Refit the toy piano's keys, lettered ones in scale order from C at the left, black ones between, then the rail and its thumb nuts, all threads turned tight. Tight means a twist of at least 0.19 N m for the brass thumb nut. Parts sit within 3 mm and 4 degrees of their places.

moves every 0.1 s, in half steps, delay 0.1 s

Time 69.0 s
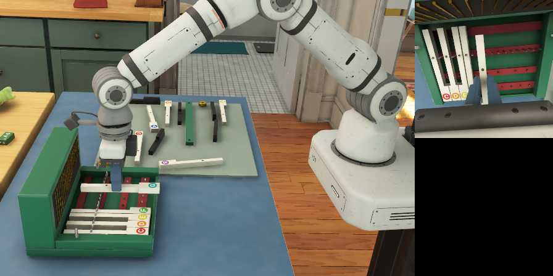C528 R457654478500600502495498600011e533552506

R488512499
hold
hold
hold
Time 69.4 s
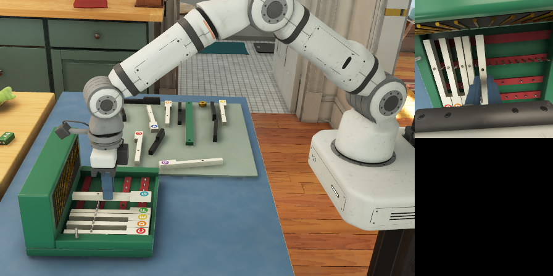C528 R454658476500600501495499600011e530556505

R500502500
R500504500
R500506500
R500506500
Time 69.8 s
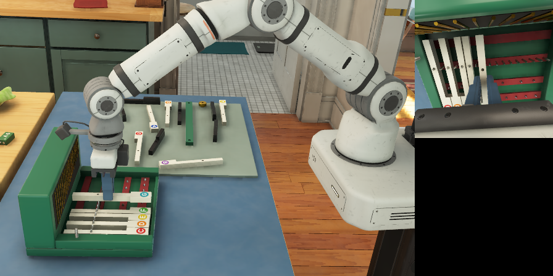C528 R453658476500600501495499600011e530556505

R500506502
R502508502
R502508500
R500508500
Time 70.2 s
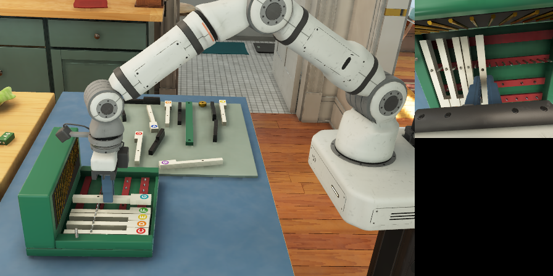C528 R454660477500600501495499600011e530557505

R500510500
R500510500
R500510500
R500510500
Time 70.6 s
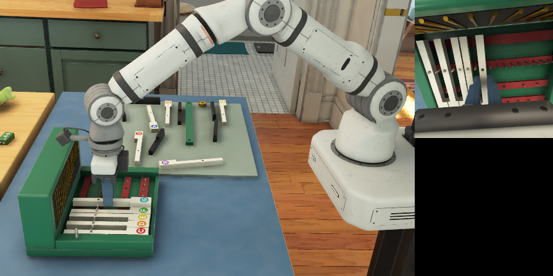C528 R453662477500600501495499600011e529558504

R500510500
R502510500
R502506500
hold
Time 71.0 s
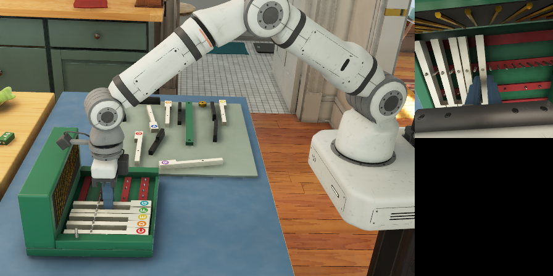C528 R453664477500600501495499600011e529559504

hold
R500500500500500500510
R500500500500500500508
hold
hold
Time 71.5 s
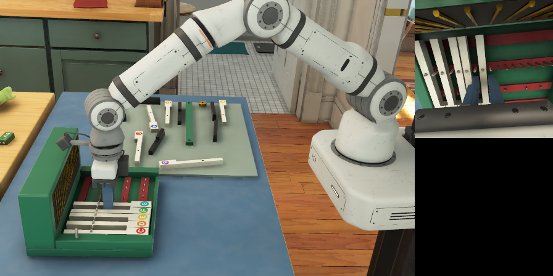C528 R453664477500600501495499600020e528559504

R500496500
R500478500
R500456504
R501444518500504502500
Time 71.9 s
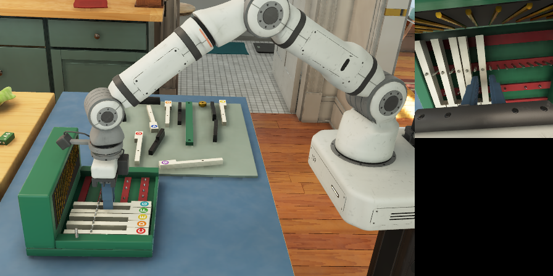C528 R453663477500600501495499600019e529558504

R504448538500510500500
R505466570500520500500
R506486600500526500500
R509498622500532500500
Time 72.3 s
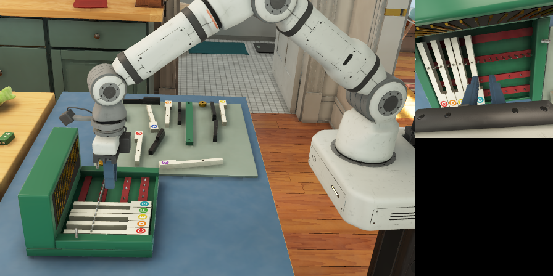C528 R454653484499600501502499600019e532551509

R508502630500538500500
R508502632500542500500
R508502632500544498500
R510500633500546498500
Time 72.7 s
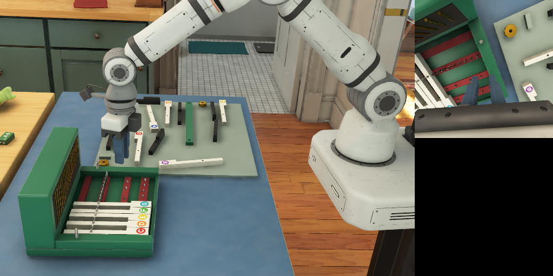C528 R456653511499600501529500596019e534546523

R510500633500548500500
R510500633500548500500
R508502632500548500500
R508502632502548500500
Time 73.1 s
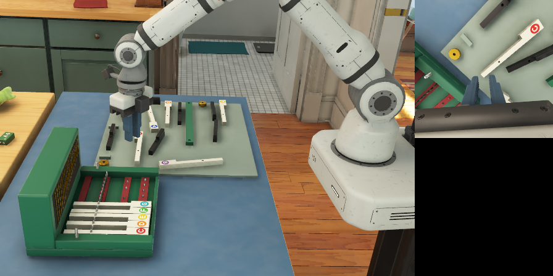C528 R459653539500600500560500580019e536543536

R510502633502546500500
R510500633500544500500
R508502632500544500500
R508502632500540500500
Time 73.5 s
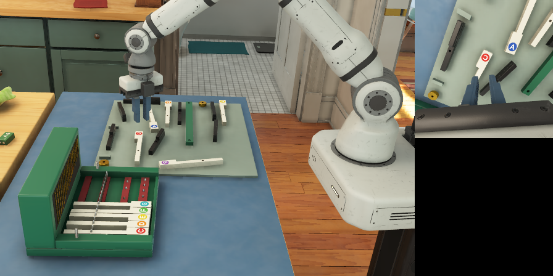C528 R461654567500600500583500556019e536544550

R510502629502536498500
R509508613502530500500
R506518588502522500500
R504532552500514500500
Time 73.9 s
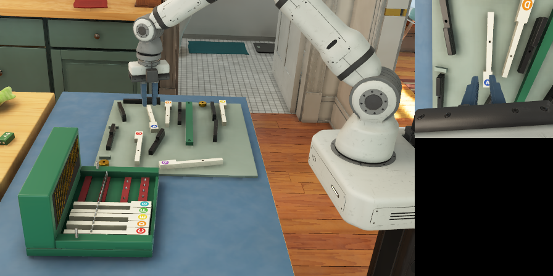C528 R463655593500600500595500531019e537549563

R501538524500508500500
R500526508
hold
R502500500
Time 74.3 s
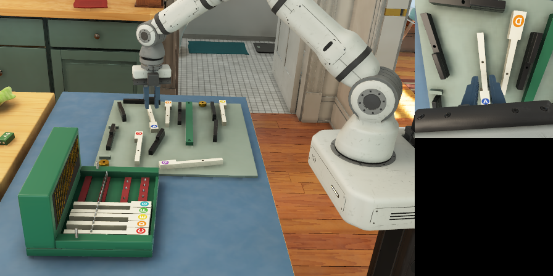C528 R464661601500600500597500525019e535553568

hold
R500502500
R498516500500502500500
R498534500
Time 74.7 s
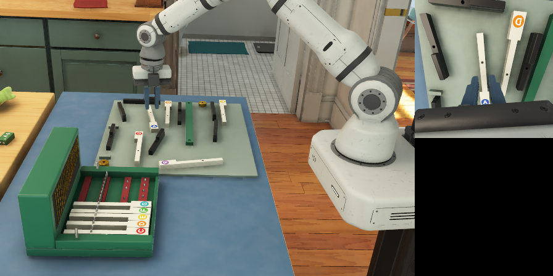C528 R464661601500600500597500525019e535553568

R500538500
R500532500
R500518500
R500506500
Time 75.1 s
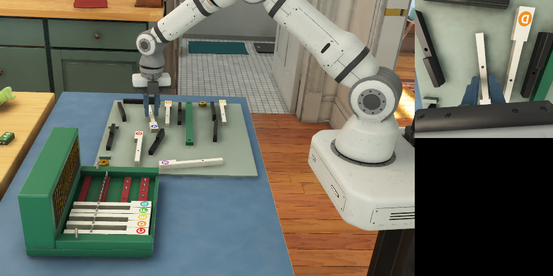C528 R464668601500600500597500524019e532557569

hold
hold
hold
R500500500500500500481
hold
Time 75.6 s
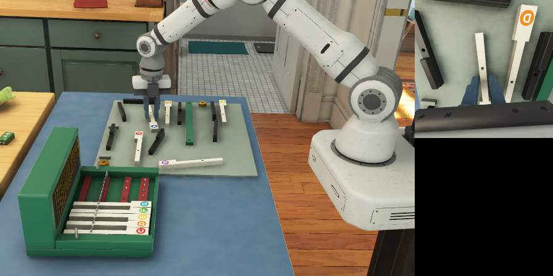C528 R464669601500600500597500524019e532557569

hold
hold
R500496500
R500478500
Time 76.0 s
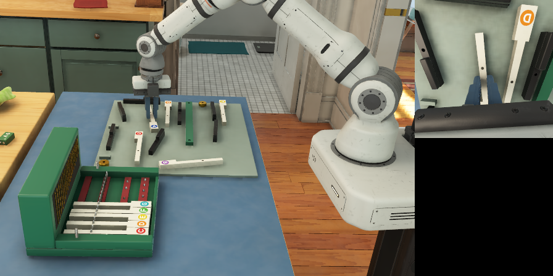C528 R464669601500600500597500524011e532557569

R500454498
R501430488500496500500
R501420474500490500500
R499434442500482500500
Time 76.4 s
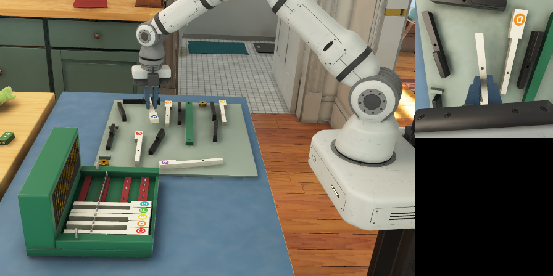C528 R463658599500600500597500526011e535553567

R498460410500474500500
R497484386500464498500
R498494374500458498500
R498500368500452500500
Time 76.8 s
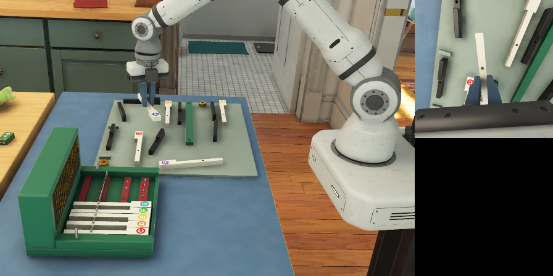C528 R463651580500600501589499546011e538545557

R498500368500450502500
R498500368498448500500
R498498368498446500500
R498500368500446500500
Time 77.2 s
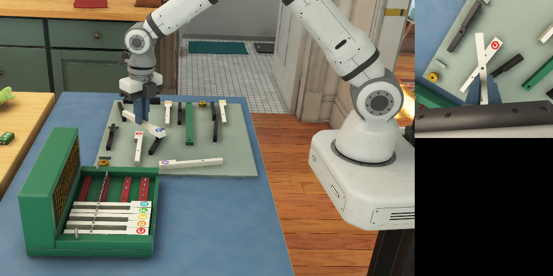C528 R462651552500600501566499575011e538541544

R498500368500446500500
R498500368500446500500
R498500368498448500500
R498498368498452500500
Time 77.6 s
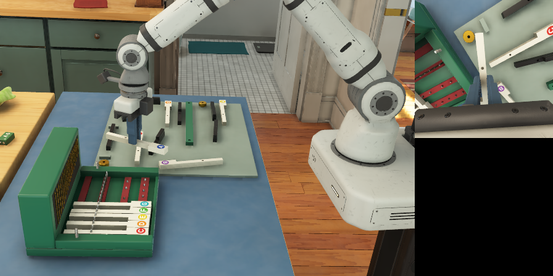C528 R461651524499600501531499595011e538541530

R498498370500456500500
R498500372500462500500
R497502378498468500500
R490510401498480500500
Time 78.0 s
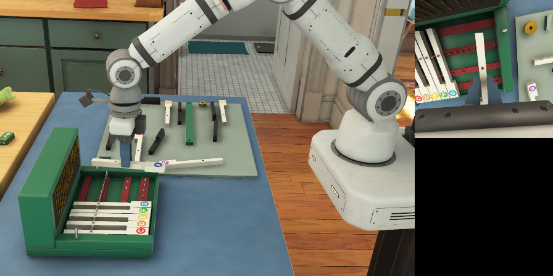C528 R460651500500600501504499600011e537544517

R483520429
R476530461
R473532485
R482520497
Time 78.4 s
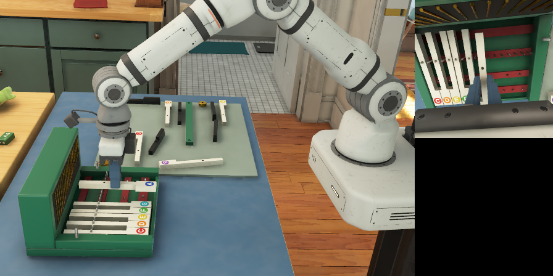C528 R456656483500600501495499600011e533551509

hold
R500498500500500502500
hold
hold
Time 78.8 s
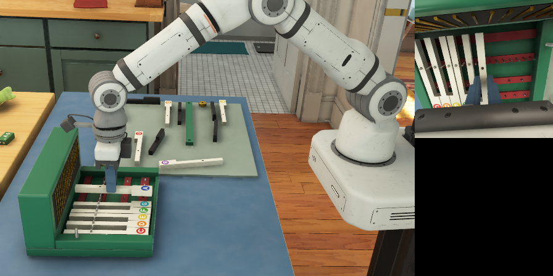C528 R454658483499600501495499600011e531554508

hold
R500502502
R500506502
R500508500
R500508500
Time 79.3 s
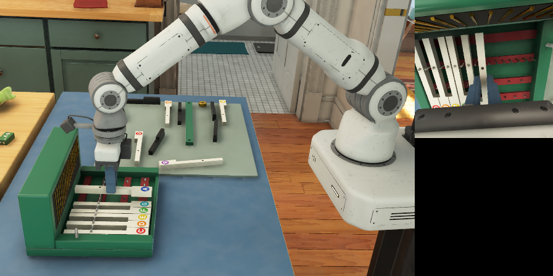C528 R454659483499600501495499600011e531554508

R500506500
R500506500
R502508500
R502510500
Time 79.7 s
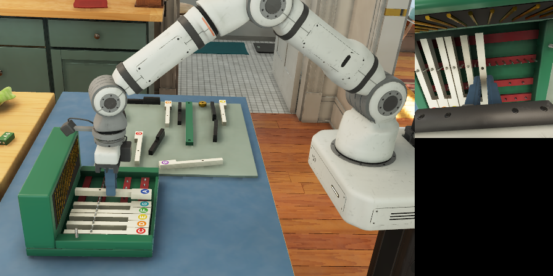C528 R454660483499600501495499600011e530555508

R500510500
R500510500
R500510500
R500510502
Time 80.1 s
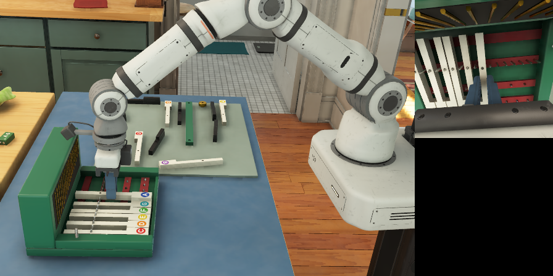C528 R454662483499600501495499600011e530556508

R500510502
R500508500
R502504500
hold
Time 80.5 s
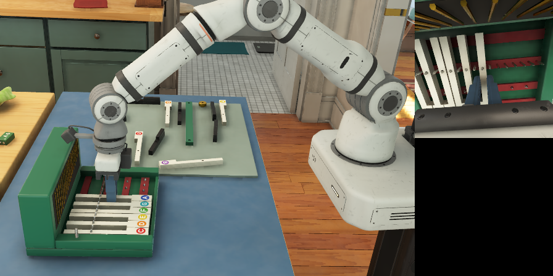C528 R454664483499600501495499600011e529557508

hold
R500500500
R500502500500500500510
R500502500500500500508
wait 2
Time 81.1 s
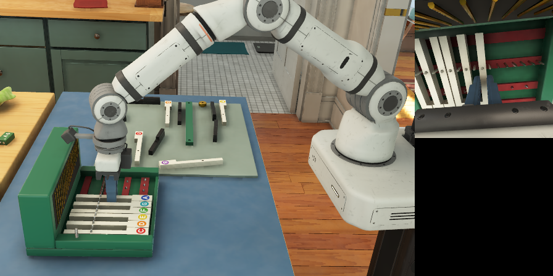C528 R454664483500600501495499600014e529557508

R500494500
R500476500
R502458502500502500500
R510446510500516500500
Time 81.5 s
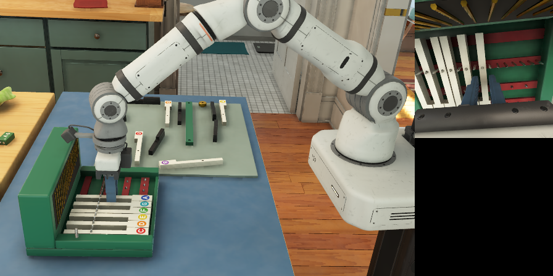C528 R454663483499600501495499600019e529556508

R519448523500534500500
R534466540500554500500
R546486552500570500500
R550498556500580498500
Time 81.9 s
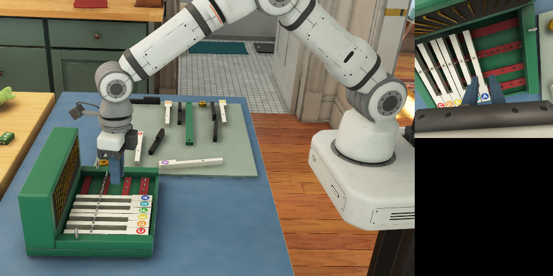C528 R458653488499600501518500598019e535548511

R546500554500584498500
R544500552500586498500
R544500550500586500500
R542500548500584500500
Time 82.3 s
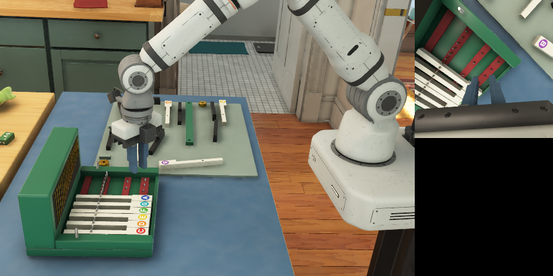C528 R468653499500600500571500571019e541540517

R540500546500584498500
R538500546500584498500
R540502546502584500500
R540502548502584500500
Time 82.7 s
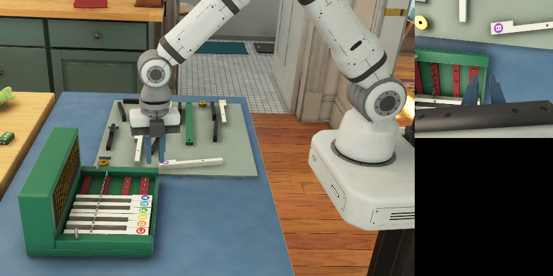C528 R477653509500600500599500516019e546535522

R540500548500586500500
R542500550500586498500
R544500550500584498500
R546502552500584500500
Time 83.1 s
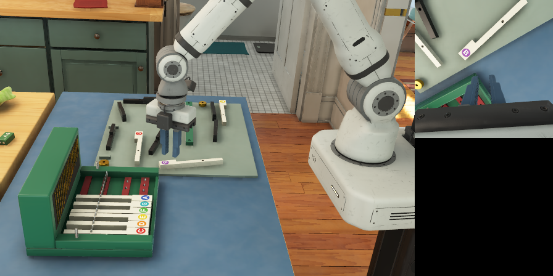C528 R486654519500600500589500455019e551531527

R546502554500584500500
R546512554502578500500
R542524548502568500500
R527534531500548500500
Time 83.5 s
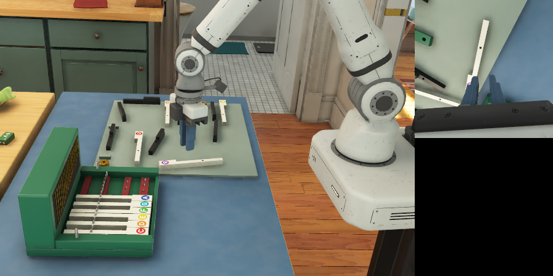C528 R496655530500600500548500412019e556527532

R513536517500528500500
R504524506500512498500
hold
R500500500502500500500
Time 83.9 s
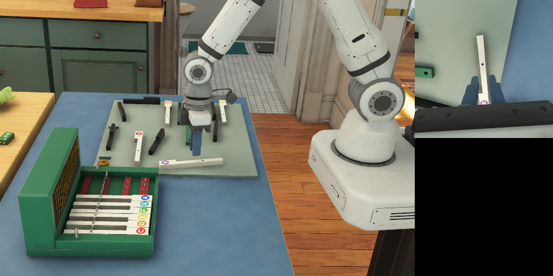C528 R500662535500600500525500403019e554528534

hold
R500500498500500500500
hold
hold
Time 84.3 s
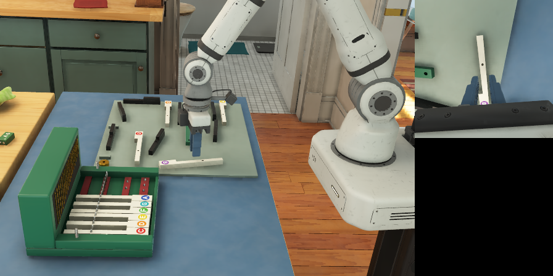C528 R500662535500600500525500403019e554528534

R498516502
R498534502
R498538502
R500530502
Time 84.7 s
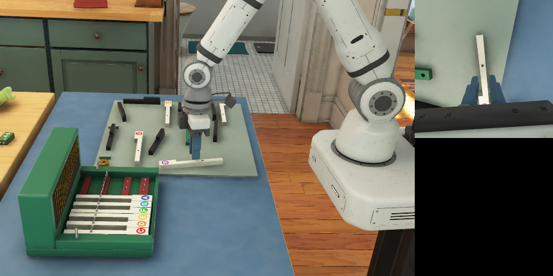C528 R499665535501600500525500403019e551530534

R502518500
hold
hold
hold
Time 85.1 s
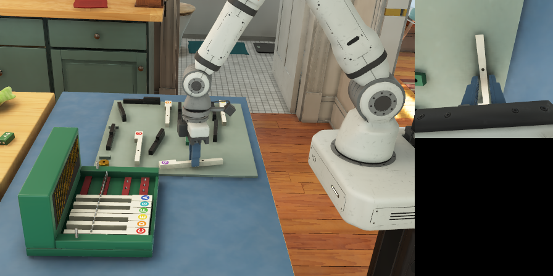C528 R499669535501600500525500403019e548532534

R500498500500500500481
hold
R500500500
hold
hold
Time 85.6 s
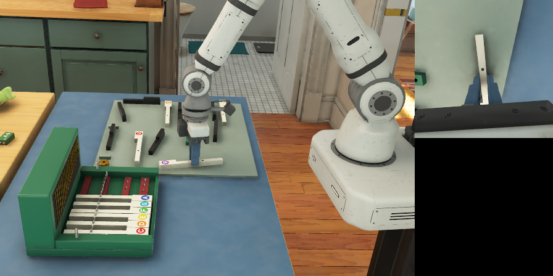C528 R499669535501600500525500403011e548532534

hold
R500488500
R500470500
R498450500500496500500
R498438496500492500500
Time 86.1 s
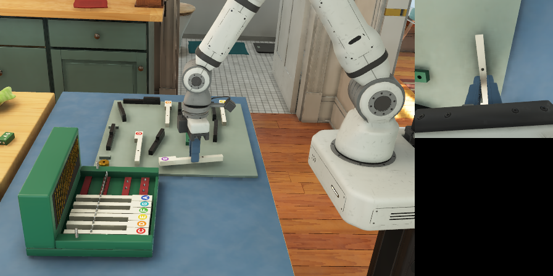C528 R499665535501600500525500403011e550531534

R491438488500476500500
R481446477500454500500
R471462469500434500500
R466478460500424500500
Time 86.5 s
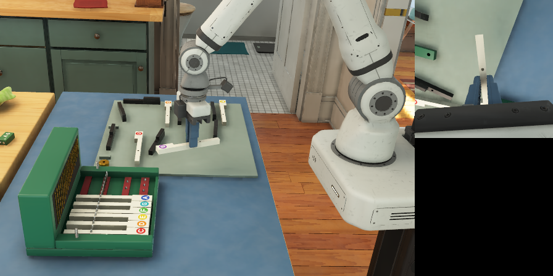C528 R496653531500600500548500412011e558526533

R464490458500418500500
R466496460498418500500
R468498463498418500500
R468500463500418500500
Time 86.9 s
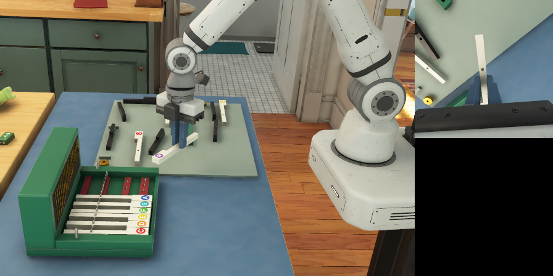C528 R489651523501600500589500454011e555528529

R468500463500418500500
R470500465498418500500
R470500465498418502500
R470500465500416502500
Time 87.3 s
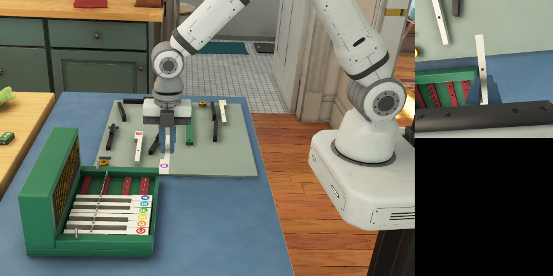C528 R482651516501600500599499513011e551531526

R470500465500416500500
R468500465500418500500
R468500463500418502500
R468500461500418502500
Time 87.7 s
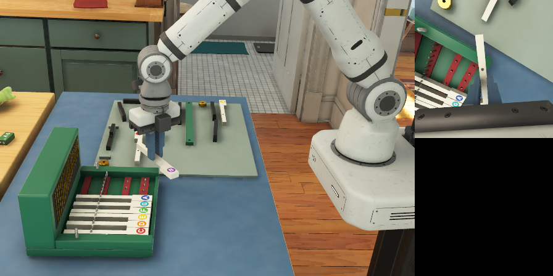C528 R476651509500600501579499562011e546535522

R466500460500418500500
R462500456500418500500
R462500456500424500500
R464500458500434502500
